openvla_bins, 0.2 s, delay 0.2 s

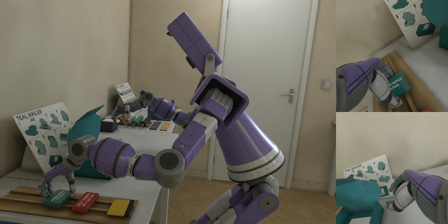R -280 34 1591, -31 69 -66, -94 -12 31, 26, tips 15 26 124, 21 68 125, 4 68 125, -13 67 121. L -382 287 1020, -4 96 28, 99 9 -14, 67, tips 15 -5 124, 21 -87 125, 4 -87 125, -12 -88 121. Base. Camera 1314, 6 -98 -19

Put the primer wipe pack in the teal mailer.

128 128 128 128 128 128 70 128 128 128 128 128 128 128 128 128 128 128 128 128 128 128 128 128 128 109 128 125 128 128 131 128 128 131 128 128 131 128 128 128 128
